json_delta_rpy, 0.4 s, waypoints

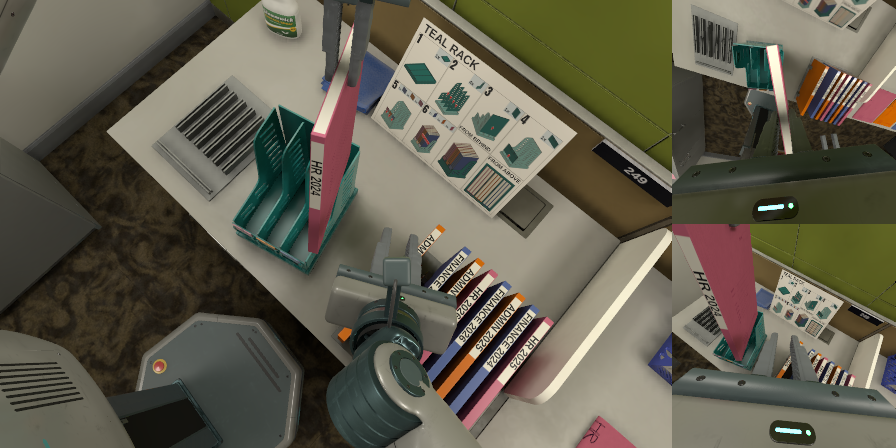R 565 -86 547, 57 41 -72, 57 -82 -1, 24. L 634 115 638, -20 -15 -97, 57 -82 0, 18. Camera 413 -141 1139, 17 21 -96, 77 -63 0

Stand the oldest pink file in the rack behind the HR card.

{"right": {"position": {"x": 45.3, "y": -103.5, "z": -96.5}, "rotation": {"roll": -13.0, "pitch": 17.4, "yaw": -11.9}}, "left": {"position": {"x": -77.0, "y": 97.7, "z": 3.1}, "rotation": {"roll": 5.8, "pitch": -8.0, "yaw": -10.4}, "grip": 0.00}}
